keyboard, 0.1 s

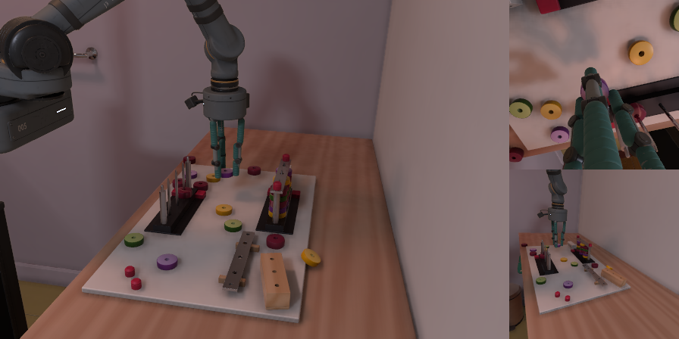R -58 418 1023, 2 100 1, 34 1 -94, 36. Base. Camera 504, 1 38 93, 100 -3 0

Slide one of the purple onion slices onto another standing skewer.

> a12 r12 s14 x4
